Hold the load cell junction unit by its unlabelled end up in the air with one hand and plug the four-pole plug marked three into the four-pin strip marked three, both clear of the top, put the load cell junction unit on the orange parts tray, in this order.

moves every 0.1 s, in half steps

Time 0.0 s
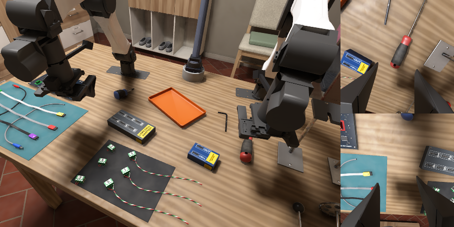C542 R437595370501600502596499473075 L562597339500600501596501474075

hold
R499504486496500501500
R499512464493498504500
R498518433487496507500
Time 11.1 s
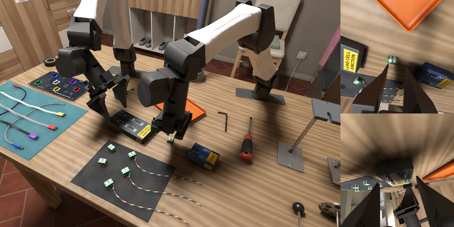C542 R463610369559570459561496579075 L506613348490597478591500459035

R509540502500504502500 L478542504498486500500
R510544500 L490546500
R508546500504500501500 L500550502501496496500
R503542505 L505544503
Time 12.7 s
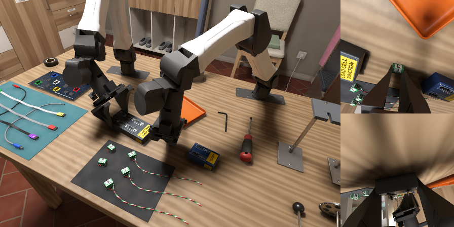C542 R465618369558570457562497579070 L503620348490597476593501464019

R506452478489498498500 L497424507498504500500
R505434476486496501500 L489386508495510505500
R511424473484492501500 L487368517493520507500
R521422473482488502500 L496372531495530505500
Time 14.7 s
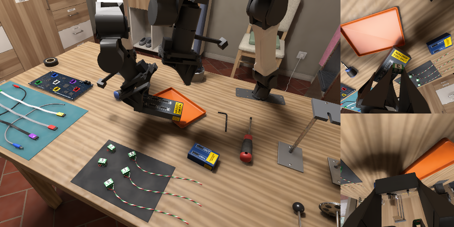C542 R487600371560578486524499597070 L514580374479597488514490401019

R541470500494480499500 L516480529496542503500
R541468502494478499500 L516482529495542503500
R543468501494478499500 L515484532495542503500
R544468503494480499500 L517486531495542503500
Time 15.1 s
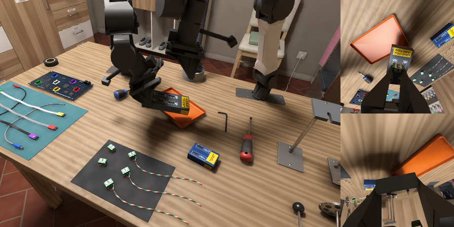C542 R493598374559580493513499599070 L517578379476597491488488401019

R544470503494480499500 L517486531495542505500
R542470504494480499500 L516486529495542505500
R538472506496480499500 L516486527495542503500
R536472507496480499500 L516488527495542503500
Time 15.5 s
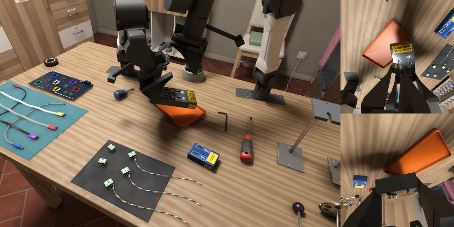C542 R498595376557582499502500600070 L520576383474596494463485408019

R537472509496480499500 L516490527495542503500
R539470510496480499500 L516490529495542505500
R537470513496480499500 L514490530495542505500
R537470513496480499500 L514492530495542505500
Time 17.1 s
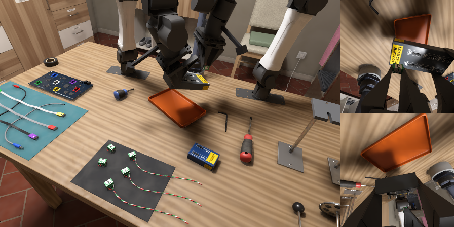C542 R511588386548586515472499596070 L530580399469595508408472471019

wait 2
L499500504
hold
L497502505
L489502504505502503500
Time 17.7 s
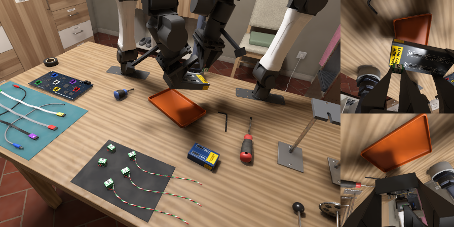C542 R511588386548586515472499596070 L529581399469595508408472471019

L478504504507502507500
L463506508510502510500
L452508504513502514500
L451508502513502514500
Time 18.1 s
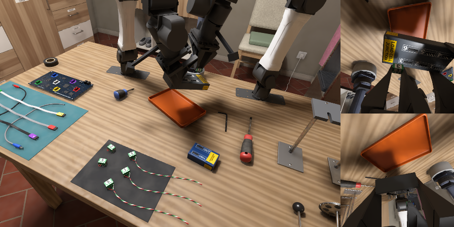C542 R511588386548586515472499596070 L523582400463592514410468470019

L457508501511502514500
L470508502508502509500
L484512501505502505500
L494514499
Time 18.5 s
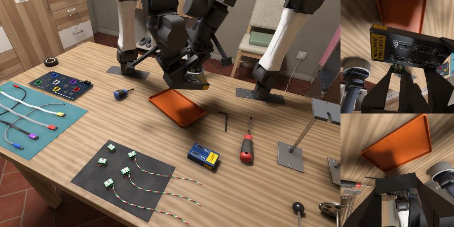C542 R511588386548586515472499596070 L519582400457589518412464469019

hold
hold
hold
R510486500499502496500 L497508495498502498500
R510486500501506496500 L498508490496504499500
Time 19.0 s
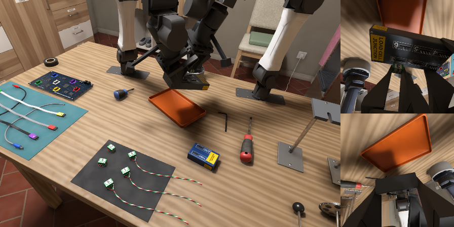C542 R510588387548586515473499596070 L518583400458589518412464470019

R508486500504508497500 L499506486492504500500
R508486500504510497500 L499504486492504500500
L500504490494504499500
hold
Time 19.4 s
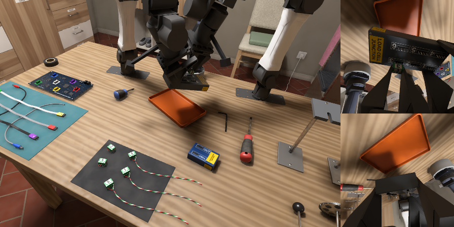C542 R510588387548587515478495597070 L518583399458589516411463474019

R510488498
L501506494
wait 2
R510488498499502496500
L499504494496502499500
hold
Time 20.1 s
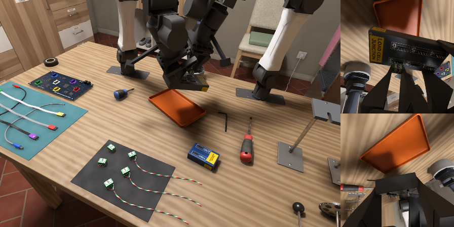C542 R510588387547587515479495598070 L518583399458589516411463474019

hold
hold
hold
hold
R512486500499500494500
R515484501500500492500
hold
hold
hold
hold
hold
R516486501
R518486500500500490500
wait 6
L499504496498502500500
hold
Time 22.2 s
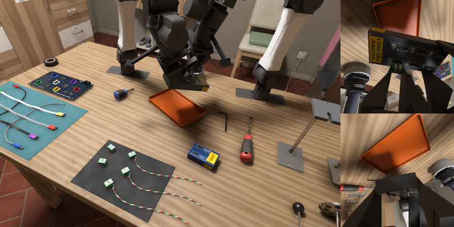C542 R510588387548587514479495598070 L518583398458590515411463475019

hold
L500504498
hold
hold
hold
L499504496
L499506496498500498500
L499510496
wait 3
L499510496
L499512496499500496500
L500514498
L500514500
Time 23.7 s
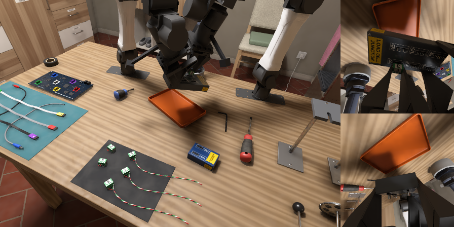C542 R510588387548587514479495598070 L518584398458590515411463475019

R519484502502498489500 L500516498499500494500
R521482502501498487500 L500520498501500494500
R525476503501498485500 L502522498501500494500
R531472502498498482500 L502520502501502494500
R533468501500498480500 L504522501
R535466503 L504524501500500492500
R535466503499496478500
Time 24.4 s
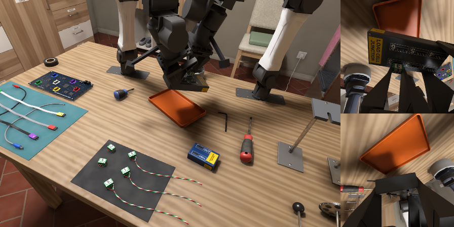C542 R510588387548587515479494598070 L518584399459590515410464475019

L504524499
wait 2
R525474503499498484500 L502514500501500496500
R516480501498498490500 L502508498500500498512
R516482501 L500506500
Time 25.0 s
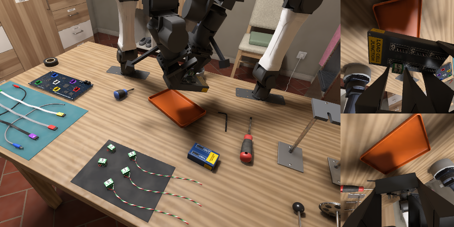C542 R510588387547587515479495598070 L518584398459590515410464475031

R516482501
R516482501
L502502500
L504488497500500500500
R515484501498500490500 L509468494501500504500
R513484501 L518442496502502508500
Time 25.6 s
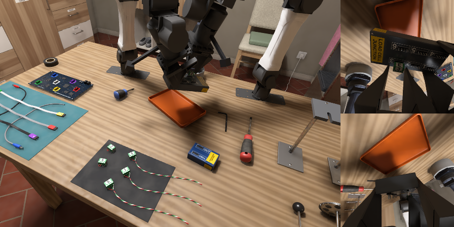C542 R510588387547587515480495598070 L519583398460590516410464475031

R511482504498502488500 L525424495503502514500
R504478509499508484500 L533426493505502524500
R497474515500514480500 L537440492507504533500
R491466518499520474500 L540458494508506537500
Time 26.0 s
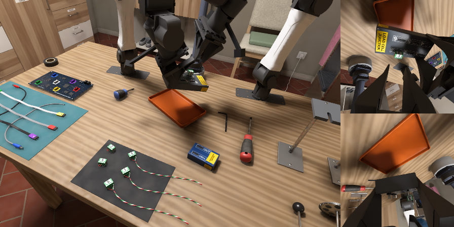C542 R508588388552585512485495599070 L525570397446582518417451475031

R490464519498522470500 L536474497507508535500
R492462522497522468500 L530480498507510535500
R495466524500520469500 L524478497504510538540
R497468523500520469500 L520474498500510541540
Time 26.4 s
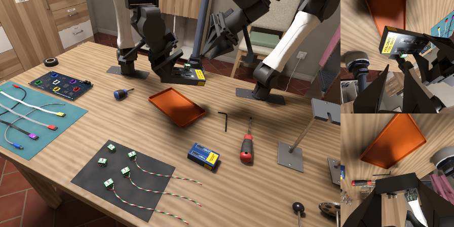C542 R505585392563578504499495600070 L530566396430567523429434477045

R495470524497520468500 L518474498498510541540
R493470524497520466500 L514478499496512540519
R495470524497518466500 L508482500494512538500
R499470523495516466500 L505486503492512538500
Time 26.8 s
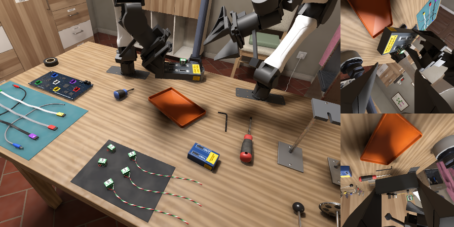C542 R501583396572569496513493599070 L533562395417549526446417483075

R501472524495514466500 L501488506490512539500
R503474524495514466500 L500492508490514539500
R504476522495514466500 L494496509487514537500
R504476520494512469500 L490502510486512533500
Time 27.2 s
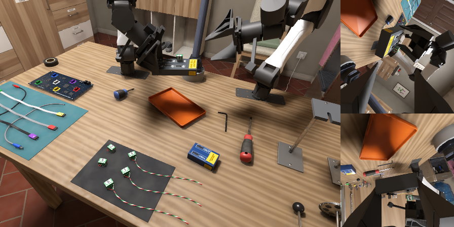C542 R498582401580559487523490597070 L532560397409530529466406493075

R504478520492508471500 L488508513488510531500
R505480515493504475500 L488510511492508522500
R508480511494502479500 L488512509495506515500
R511478504 L485512507499504506500
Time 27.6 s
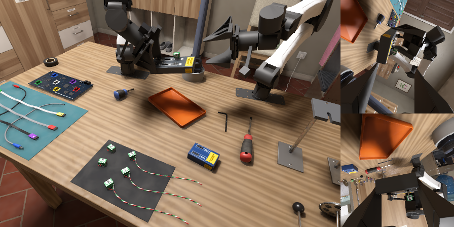C542 R497583404583553482528488595070 L530562398407520531479402500075

R513476501490498484500 L483518508
R512474500491496486500
L492512502
hold
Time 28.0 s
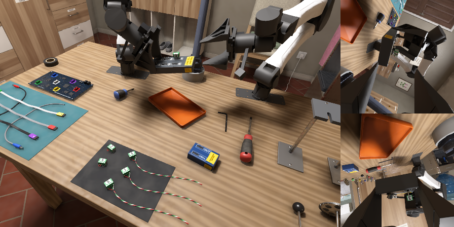C542 R497583404583552481529488595070 L528563398407520532479402500075

hold
L501510504500498500500
L500516508498494502500
L495526513495490505500
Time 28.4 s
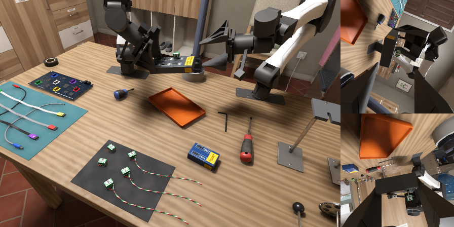C542 R497583404583552481529488595070 L528564399407520531479402501075

L486530519496488509500
L473526520498488511500
L461520520500490510500
L451514518502494508500
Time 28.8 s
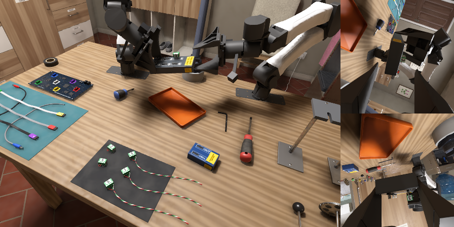C542 R497583404583552481529488595070 L523569402404516523484401502075

L447512519
L444512518504498501500
L443510520
L447502519
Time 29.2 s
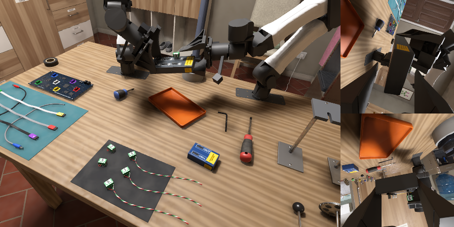C542 R497583404583552481529488595070 L512573406404515522485401501075

L454494516503500505500
L464490514
L470492512
L479492508
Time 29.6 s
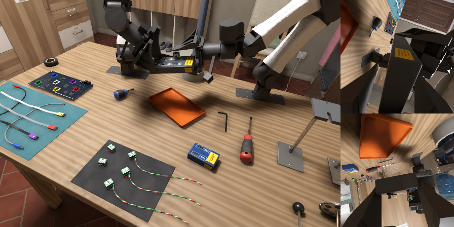C542 R497583404583552481529488595070 L507573408404513523486401500075

L484492503
hold
L492490502
hold
L494488501
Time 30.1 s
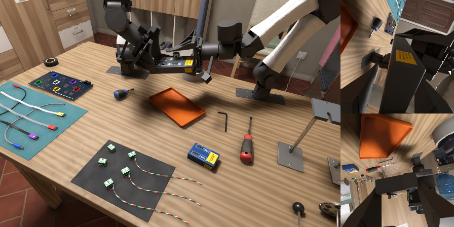C542 R497583404583552481529488595070 L505573408403514522486401500075

L494488501500500502460
L494488501500500502460
L494490501500500502461
hold
